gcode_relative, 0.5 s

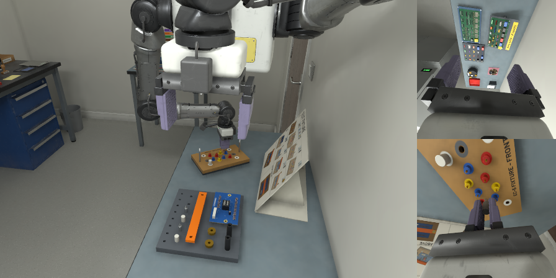R -185 -28 89, 1 0 -100, -90 -43 -1, 13. L 609 90 607, 0 0 -100, 0 100 0, 94. Base. Camera 948 179 779, -84 -21 -50, -24 97 0

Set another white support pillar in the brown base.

T1 G91 G1 X-52.5 Y9.3 Z-14.1 A0.0 B0.5 C1.6 S8.4
